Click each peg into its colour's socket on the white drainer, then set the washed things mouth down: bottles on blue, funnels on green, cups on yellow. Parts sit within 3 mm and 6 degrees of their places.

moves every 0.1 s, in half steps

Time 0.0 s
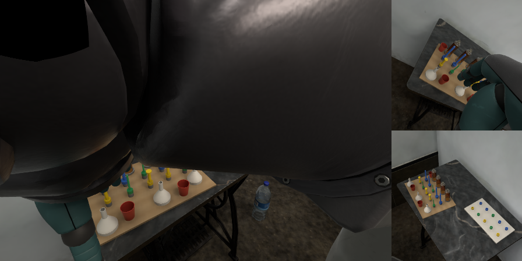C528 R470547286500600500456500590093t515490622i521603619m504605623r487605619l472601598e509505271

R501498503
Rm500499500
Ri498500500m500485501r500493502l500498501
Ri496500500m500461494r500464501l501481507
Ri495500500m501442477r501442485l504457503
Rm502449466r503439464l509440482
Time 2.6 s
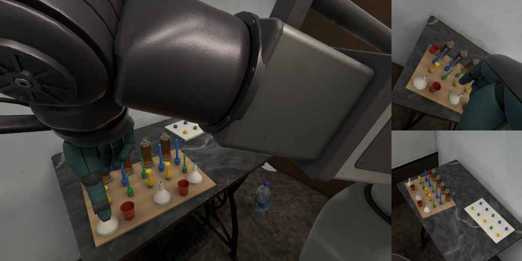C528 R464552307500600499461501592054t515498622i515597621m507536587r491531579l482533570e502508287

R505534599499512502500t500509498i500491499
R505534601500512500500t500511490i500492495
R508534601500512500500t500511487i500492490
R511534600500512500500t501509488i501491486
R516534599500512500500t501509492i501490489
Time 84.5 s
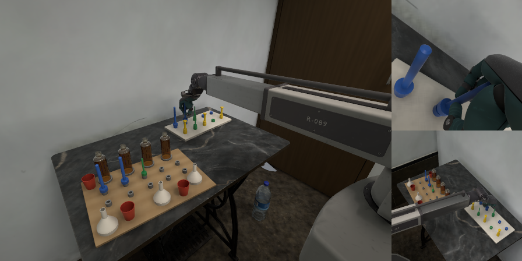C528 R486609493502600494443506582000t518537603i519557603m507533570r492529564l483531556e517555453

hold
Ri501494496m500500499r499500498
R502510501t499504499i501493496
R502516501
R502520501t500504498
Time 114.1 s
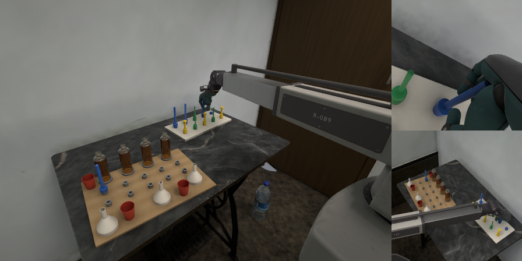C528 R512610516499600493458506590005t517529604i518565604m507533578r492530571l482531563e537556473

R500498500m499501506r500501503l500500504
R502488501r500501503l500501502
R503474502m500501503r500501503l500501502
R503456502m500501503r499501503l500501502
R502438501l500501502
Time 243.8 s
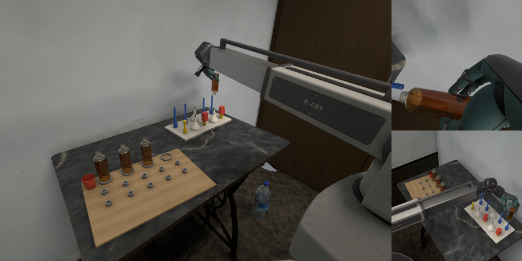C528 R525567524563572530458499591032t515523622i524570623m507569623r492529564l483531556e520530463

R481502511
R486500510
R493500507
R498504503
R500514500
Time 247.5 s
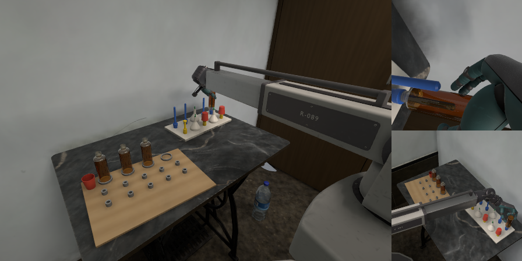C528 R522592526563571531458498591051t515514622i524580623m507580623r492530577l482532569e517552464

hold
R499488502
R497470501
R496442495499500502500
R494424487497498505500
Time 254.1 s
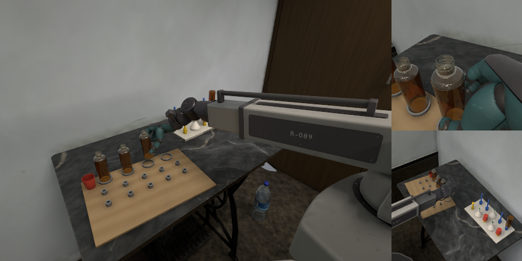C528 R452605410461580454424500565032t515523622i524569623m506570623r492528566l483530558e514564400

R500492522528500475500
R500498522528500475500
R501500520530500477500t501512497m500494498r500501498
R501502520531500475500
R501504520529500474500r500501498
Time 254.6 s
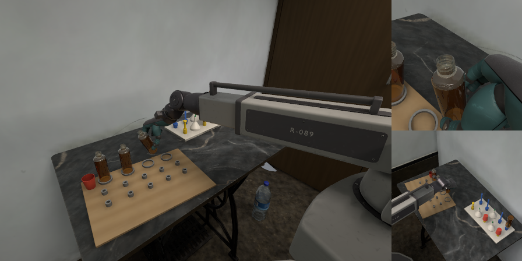C528 R453606416482596478424500565032t515523622i523569623m506570623r492529564l483531557e506556396

R501508520528502475500
R500508519530502477500
R498508521531500475500
R498508521529500474500
R501508520528500475500
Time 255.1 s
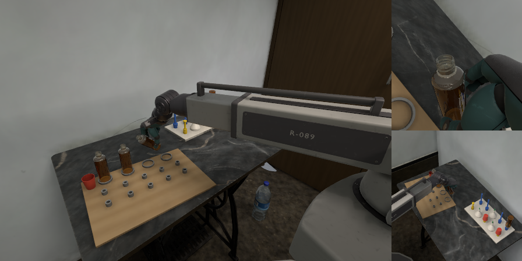C528 R454608422505600505424501565032t515523622i523569623m506570623r492529564l483531557e496555390

R501510520530500477500
R501510520530500477500
R500510519529500474500
R501510520529502474500
R500512519530502477500
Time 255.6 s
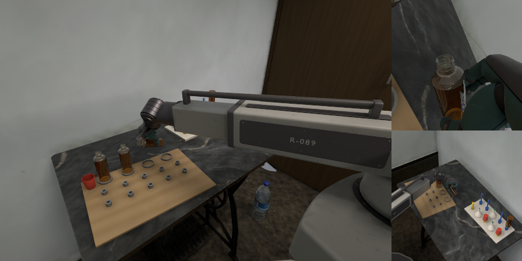C528 R455611427528591531425500566032t515523622i523569623m506570623r492529564l483531557e487559384

R500512522530500477500
R501512520528500475500
R501510517524500478500
R500510514521500483500
R500518512516500487500
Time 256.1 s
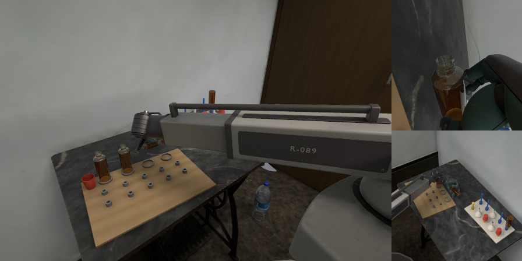C528 R455613432544574550425500566032t515523622i523569623m506570623r492529564l483531557e479568380

R502526508511500490500
R501526506506500494500
R502522504t500509498i500497500m500495499
R501512503t500503500i500499500m500498500r500500499
Rt500499500i500500499m500501500r500500501
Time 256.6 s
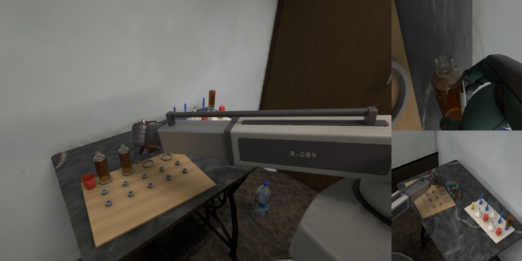C528 R455619433547571553425500566033t515522622i524570623m506571623r492529564l483531557e477575379

Ri500501500r499500500
R502500501m500501500r500500499
Rt500499500i500501501m500501500r500500499
Rt500497500i500503500m500503500
Rt500493500i500507500m500507500r500500503l500500503
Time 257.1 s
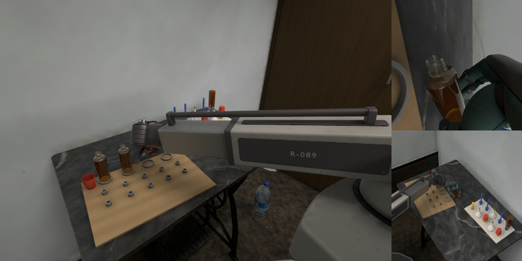C528 R455619433547571553425500566039t515520622i524573623m506574623r492529565l483531557e477575379

Ri500507500m500507500r499501507l500500505
Rt500496500i500505500r499501505l500501510
Rt500499500l500500506
Ri500501500r500501503
Ri500501500r500501503l500501502
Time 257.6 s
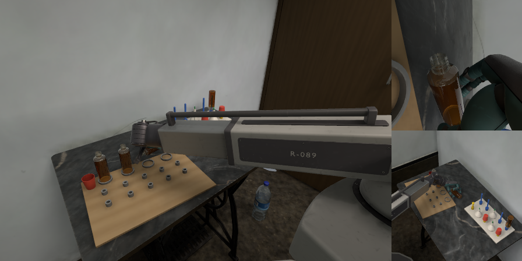C528 R455619433547571553425500566050t515515622i524579623m506580623r492530573l482531565e477575379

Rr500501503l500501502
Rr500501503l500501502
Rr500501503l500501502
Rr500500503l500501504
hold
Rl500500503
R501500503499500502500
R502498504489500510500
R504494505479500517500
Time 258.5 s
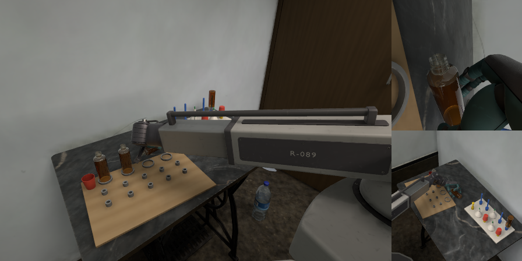C528 R455619433545574551425500566050t515515622i524580623m506580623r492531578l482532571e478573380

R506494506474500521500
R506494506473500523500
R506494506472500525500
R504494505472500525500
R504496508473500523500
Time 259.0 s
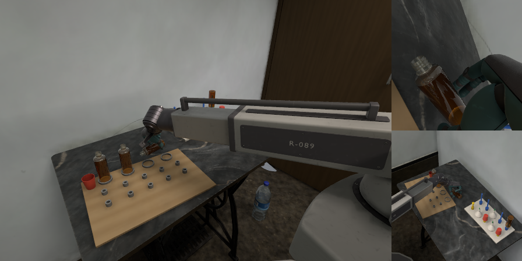C528 R456618434527591530425500566050t515515622i524580623m506580623r492531579l482532571e486566389

R506498509473500523500
R506498506472500525500
R506498506472500525500
R506498506472500525500
R507500507472500525500
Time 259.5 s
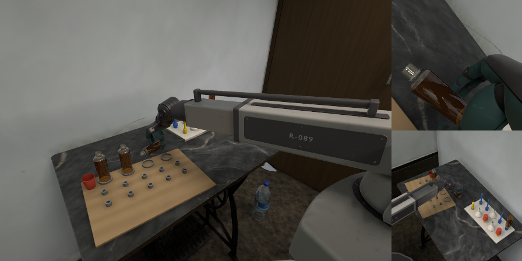C528 R456618434508599508425500566050t515515622i524580623m506580623r492531579l482532571e496563400

R506500509472500525500
R504500508472500525500
R506502506472500525500
R506504506473500523500
R506504506473500523500
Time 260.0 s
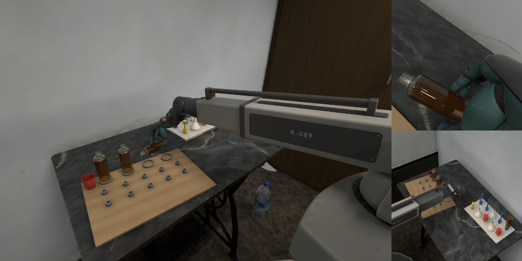C528 R457618435483597480425500566050t515515622i524580623m506580623r492531579l482532571e506566412

R506504506472500525500
R506504506472500525500
R504504508472500525500
R506506506472498525500
R506506506473500523500
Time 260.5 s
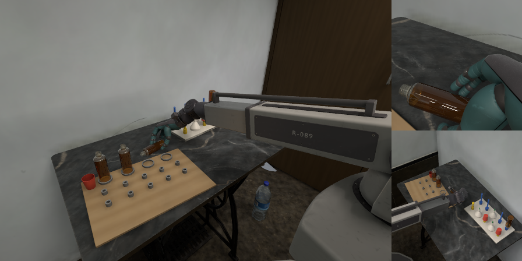C528 R457619435463582457424500565050t515515622i524580623m506580623r492531579l482532571e514574422

R504504505477500521500
R502504504482500517500
R502502504489500510500
hold
hold
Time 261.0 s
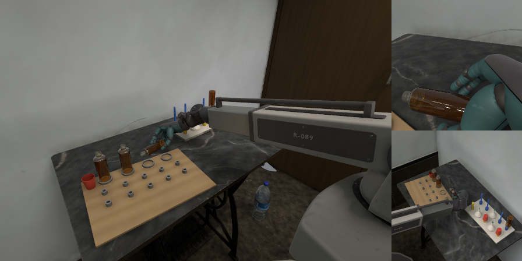C528 R457619436454571447424500565050t515515622i524580623m506580623r492531579l482532571e517580427

hold
hold
hold
R501500498
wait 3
R501502506
R502502511499498502500t500501500m500498500
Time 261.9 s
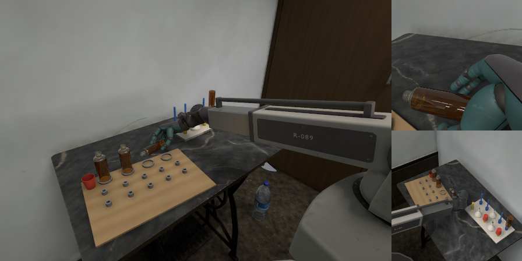C528 R457619436454571447424500565050t515515622i524580623m506580623r492531579l482532571e517580427

R502502508t500505500i500497500m500495500
Rm500495500
Ri500496500m500495500
Ri500495500m500495500
Rt500501500i500494500m500495500
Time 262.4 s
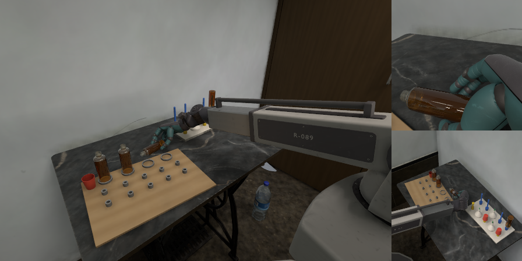C528 R457620437454570446424500565040t515520622i524575623m506573623r492531579l482532571e517580428

Rt500503500i500494500m500495500
Rt500504500i500494500m500495500
Rt500500499i500494500m500499500
Rt500502499i500498499m500498499
Rt500508498i500497499m500497498r500500498l501500499
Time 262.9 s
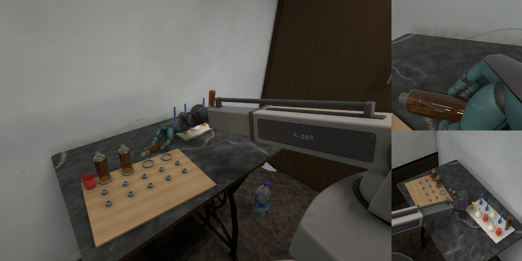C528 R457620437454570446424500565035t515519622i524568623m506569623r492531579l482532571e517580428

Rt501514497i499496499m500494498r500499496l501499496
Rt501514497i499494499l502499496
Rr500499496l502499496
Rt501511498m500494498r500499496l502500496
Rr500499496l501499496
Rr500499496l501499496
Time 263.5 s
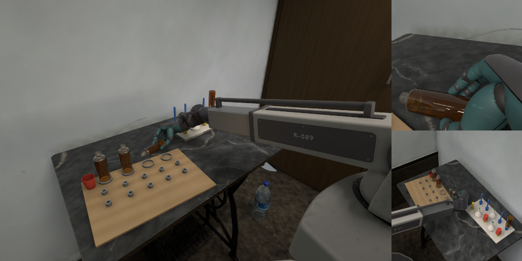C528 R457620437454570446424500565032t515522622i524569623m506568623r492530573l484531563e518580428

R501496503r500499496l500499496
R502476504501500498500r500499496
R504452508502500497500r500499496l500500498
R515436524508502488500r500499496l500501498
R528428545515504481500
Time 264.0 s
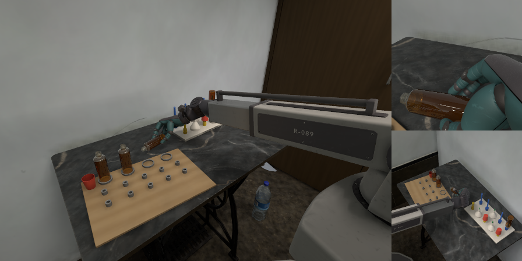C528 R459611439457574448424501565032t515522622i524569623m506568623r492528567l483530559e518571429

R535430559521506475500
R538436566523508472500t502512497r500500497l500500499
R539440569524508470500
R539440569527506470500
R537440567527506470500
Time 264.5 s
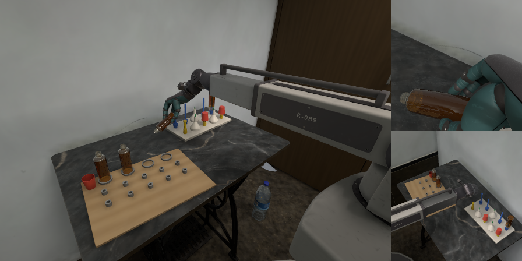C528 R469594457475592469429505570032t515522622i524569623m506568623r492528565l483531556e518547434

R538442566524506470500
R538442566524508470500
R537442567526508472500
R537442567527506470500
R537444567525506469500
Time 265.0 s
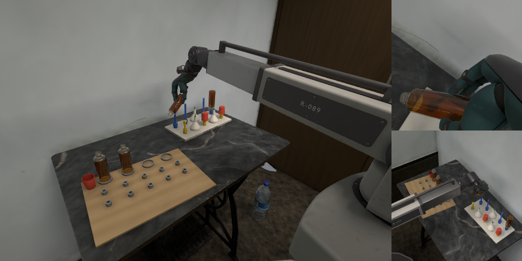C528 R480579475500600492436506576032t516522622i524569623m506568623r492528564l483531556e515529440

R539448569525506469500
R537452567525506469500
R537458567527508470500
R537464567527508470500
R537474567525506469500
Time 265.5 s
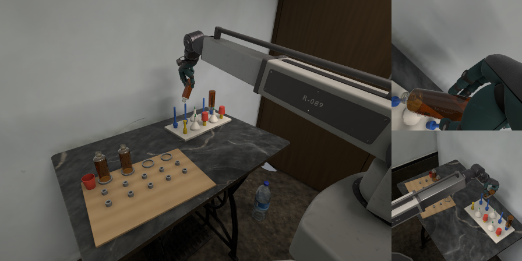C528 R492566494528595514443505582032t516522622i524569623m506568623r492528564l483531556e510519446

R536482569525506469500
R536490569525506469500
R537494567524506470500
R534500561523506472500
R530508553520504477500
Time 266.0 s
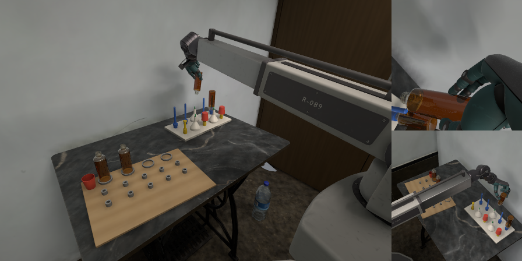C528 R502562512553579530449501586032t516522622i524569623m506568623r492528564l483531556e506522454

R519524536514502485500
R511536519508502491500
R504526508
hold
hold
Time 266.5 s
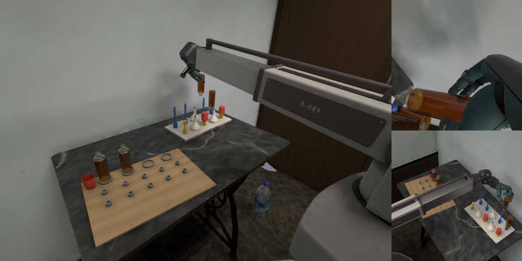C528 R505567517559573535450499587032t516522622i524569623m506568623r492528564l483531556e505530456

R502500501
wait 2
R511500495
R520500492
R523500491
R517500492
